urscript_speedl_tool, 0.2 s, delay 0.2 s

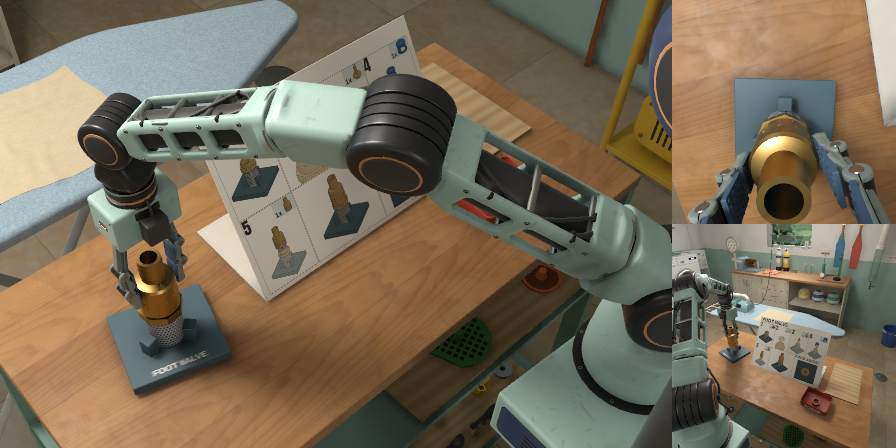R -246 946 723, 0 100 0, 73 0 68, 58. Base. Camera 1097, 0 75 66, 100 -1 0

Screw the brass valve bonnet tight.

speedl(in_tool([0.001, 0.001, 0.002, -0.01, 0.02, 2.05]), a=5)
rq_move(166)
set_base([0.000, 0.000, 0.00])
